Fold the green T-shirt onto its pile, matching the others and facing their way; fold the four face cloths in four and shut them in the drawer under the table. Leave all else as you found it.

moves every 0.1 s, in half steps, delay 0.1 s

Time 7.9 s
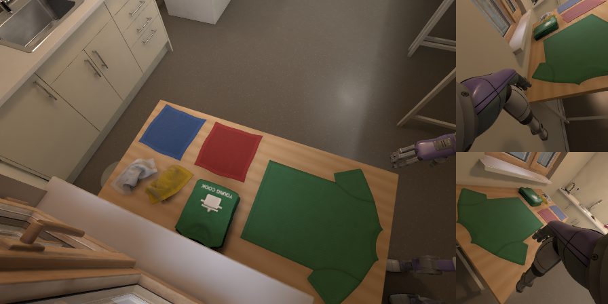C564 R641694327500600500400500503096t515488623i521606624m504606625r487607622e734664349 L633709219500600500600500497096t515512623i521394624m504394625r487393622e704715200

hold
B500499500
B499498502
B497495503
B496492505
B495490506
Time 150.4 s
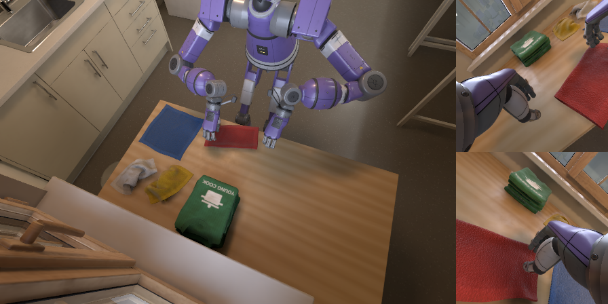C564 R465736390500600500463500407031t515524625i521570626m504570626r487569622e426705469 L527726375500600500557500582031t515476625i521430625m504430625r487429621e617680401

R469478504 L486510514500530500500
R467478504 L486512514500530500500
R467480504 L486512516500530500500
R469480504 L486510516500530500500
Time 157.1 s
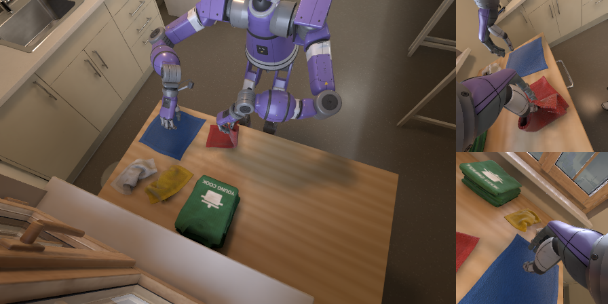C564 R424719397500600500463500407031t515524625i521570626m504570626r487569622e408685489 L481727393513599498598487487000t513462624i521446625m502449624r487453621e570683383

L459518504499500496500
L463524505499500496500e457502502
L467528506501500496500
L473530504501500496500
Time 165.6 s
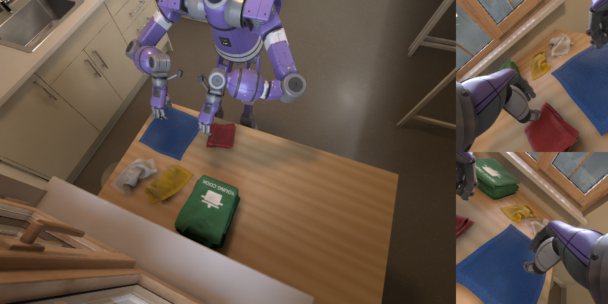C564 R409716411500600500469500405031t515524625i521570626m504570626r487569622e369696489 L458716390500600500547500588030t515476624i521431625m504431625r488430622e542684409

B499468500
B500471500
B500475500
B500478500
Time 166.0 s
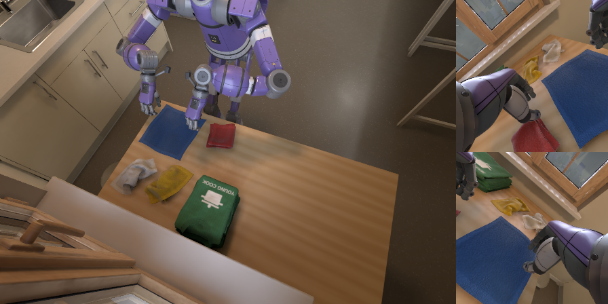C564 R397716417500600500469500405031t515524625i521570626m504570626r487569622e358696494 L445716396500600500547500588030t515476624i521431625m504431625r488430622e530684414

B500481500
B500484500
B500488500
B500493500
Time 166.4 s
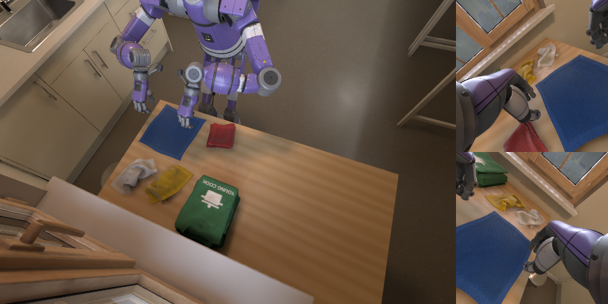C564 R390716420500600500469500405031t515524625i521570626m504570626r487569622e351696497 L438716399500600500547500588030t515476624i521431625m504431625r488430622e524684417

hold
hold
hold
hold
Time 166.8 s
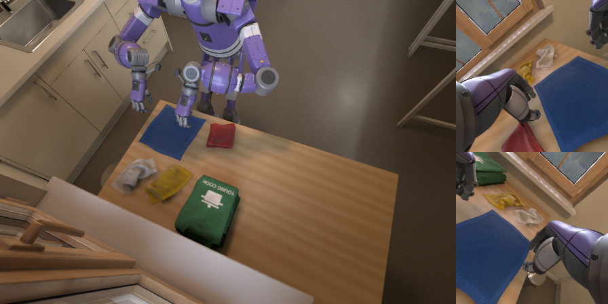C564 R389716420500600500469500405031t515524625i521570626m504570626r487569622e351696497 L437716399500600500547500588030t515476624i521431625m504431625r488430622e523684417

hold
R489516476500502500500 L485516476
R476532452500506500500 L473532450
R471540444500506500500 L466538439500502500500
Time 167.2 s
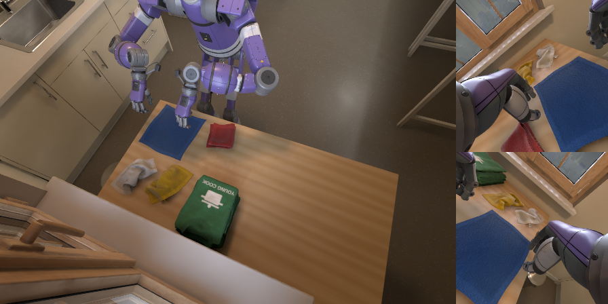C564 R388718417500600500467500405031t515524625i521570626m504570626r487569622e352696495 L435719396500600500547500588030t515476624i521431625m504431625r488430622e521685417

R471538444500506500500 L466538441
R473536444498506500500 L466538441
R473536446498506500500 L468536441
R471536446498506500500 L468536439498502500500e462502495
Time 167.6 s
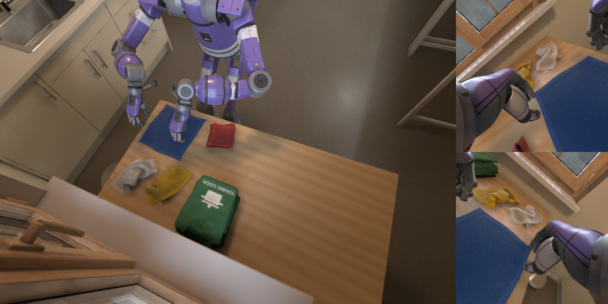C564 R382727405500600501463501407031t515524625i521570626m504570626r487569622e356698491 L428727383500600501548499588030t515476624i521431625m504431625r488430622e513688416

R473536446498506500500 L468538443e462500495
R481538461 L475538460
R489540478500504500500 L485538478
R494540487 L488538484
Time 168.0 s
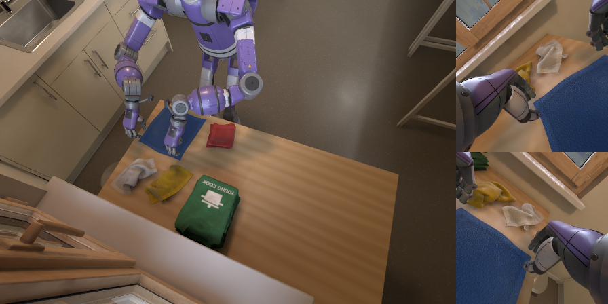C564 R377734395501600500460501408031t515524625i521570626m504570626r487569622e358699487 L422734373501600500549499587030t515476624i521431625m504431625r488430622e507688415

R495536489 L490536486
R497524492 L493524493
hold
L500500500
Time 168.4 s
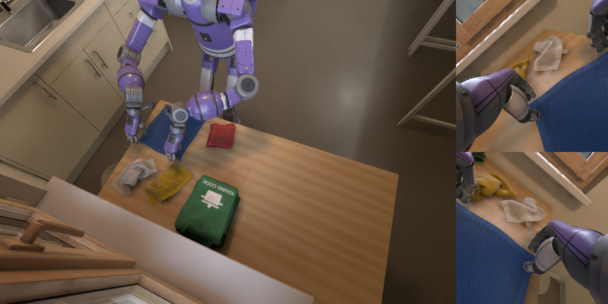C564 R376741393501600500459501409031t515524625i521570626m504570626r487569622e361701486 L420741370500600500549500587030t515476624i521431625m504431625r488430622e504691417

hold
R500502500 L500502500
R500510500 L500510500
R500516500 L500518500
